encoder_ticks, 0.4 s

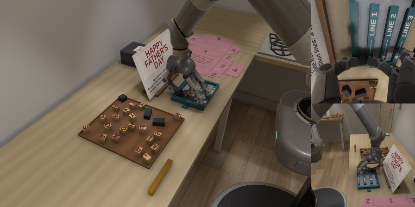R joints -15 42 -43 110 22 56 125, 518 -165 32, -8 1 -100, -99 15 8, 18, tips 0 -21 157, 30 105 171, 0 20 161, -30 105 171. Torso joints 694. Camera 294 713 697, 28 -73 -63, -93 -36 0
1875,2524,1557,3305,2295,2682,3474,18,0,-21,157,30,105,171,0,20,161,-30,105,171,694

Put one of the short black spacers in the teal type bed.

1875,2527,1557,3300,2293,2687,3476,19,0,-23,157,30,106,171,0,21,161,-30,106,171,694
